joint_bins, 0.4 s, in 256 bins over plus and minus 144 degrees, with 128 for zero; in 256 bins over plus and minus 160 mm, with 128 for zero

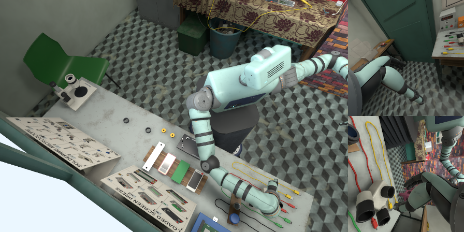R joints 74 21 -31 65 131 -114 -75, 562 18 116, 25 43 -87, -86 51 0, 49, tips 13 8 104, 17 70 106, 4 71 105. L joints -28 80 56 119 117 -76 49, 404 436 229, 5 -31 -95, -99 -10 -2, 81, tips 13 10 103, 18 -89 104, 3 -90 105. Torso joints 170. Base. Camera 574 -430 1159, -46 6 -89, 24 97 -5

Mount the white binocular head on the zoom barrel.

127 127 128 127 127 128 127 158 128 128 128 128 128 128 128 128 128 128 128 128 128 128 128 128 255 128 128 128 128 128 128 128 128 128 128 128 128 128
